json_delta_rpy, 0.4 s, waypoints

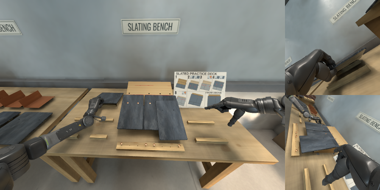R 488 -349 980, 19 24 -95, 60 73 31, 72, tips 15 -12 123, 15 106 124, 6 44 75, -10 40 66, -22 38 60. L 733 365 853, 86 1 -50, -50 -1 -86, 1, tips 16 -35 122, 22 -51 124, 4 -51 123, -12 -51 120, -27 -53 110. Base. Head 3 28. Camera 139 4 1330, 83 5 -56, 5 -100 -1

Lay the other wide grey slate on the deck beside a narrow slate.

{"right": {"position": {"x": -0.3, "y": -0.2, "z": 0.1}, "rotation": {"roll": 0.0, "pitch": -0.1, "yaw": 0.0}, "grip": 0.74, "thumb": {"thumb_x": -0.3, "thumb_y": 0.4, "thumb_z": 0.0}, "index": {"index_x": 0.1, "index_y": 0.1, "index_z": 0.0}, "middle": {"middle_x": 0.1, "middle_y": -0.3, "middle_z": -0.6}, "ring": {"ring_x": 0.0, "ring_y": 0.1, "ring_z": 0.0}, "little": {"little_x": 0.3, "little_y": 0.0, "little_z": 0.0}}, "left": {"position": {"x": 19.4, "y": 0.6, "z": 63.4}, "rotation": {"roll": 0.0, "pitch": -12.8, "yaw": -0.1}, "grip": 0.00, "thumb": {"thumb_x": 2.7, "thumb_y": -30.6, "thumb_z": -13.6}, "index": {"index_x": -2.6, "index_y": 20.8, "index_z": -8.3}, "middle": {"middle_x": 1.1, "middle_y": 10.7, "middle_z": -3.1}, "ring": {"ring_x": 0.1, "ring_y": 3.0, "ring_z": -1.8}, "little": {"little_x": 0.3, "little_y": 4.4, "little_z": -0.4}}}
